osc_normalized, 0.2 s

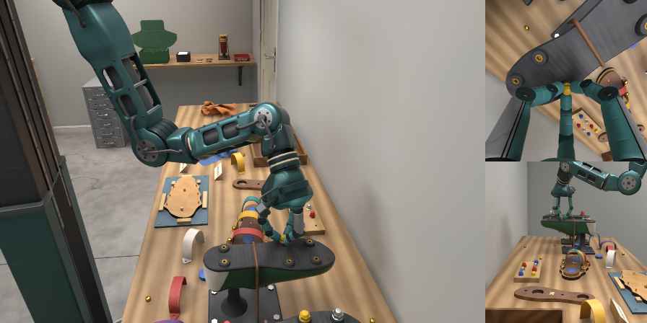R 411 -254 180, 1 0 -100, -19 98 0, 10, tips 0 -12 153, 14 8 152, -10 6 152. Camera 193 -776 654, 21 86 -47, 97 -25 -2

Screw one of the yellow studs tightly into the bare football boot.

[0.000, 0.000, 0.000, 0.001, -0.001, -0.207, 1.00, 0.000, 0.000, 0.006, 0.000, 0.000, 0.000, 0.000, 0.000, 0.006]
